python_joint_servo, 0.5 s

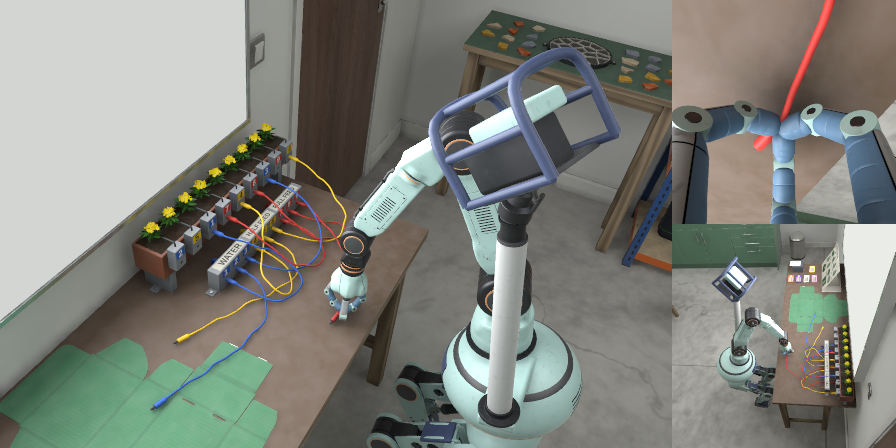R joints -12 9 134 6 23 -163, 311 90 12, 2 9 -100, -98 19 0, 0, tips 0 -11 131, 3 2 131, -7 4 131. Torso joints 137. Base. Camera -55 1090 1228, 29 -70 -65, -89 -44 8
arm.servo_j([-0.206, 0.163, 2.342, 0.098, 0.403, -2.839])
arm.gripper.move(0.000)
arm.move_thumb(0.000, -0.011, 0.131)
arm.move_index(0.003, 0.002, 0.131)
arm.move_middle(-0.007, 0.004, 0.131)
torso.move(0.137)
base.move(0.000, 0.000, 0.000)

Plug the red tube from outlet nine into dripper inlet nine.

arm.servo_j([-0.208, 0.115, 2.330, 0.085, 0.468, -2.825])
arm.gripper.move(0.002)
arm.move_thumb(0.000, 0.002, 0.123)
arm.move_index(-0.015, -0.009, 0.115)
arm.move_middle(0.008, -0.004, 0.118)
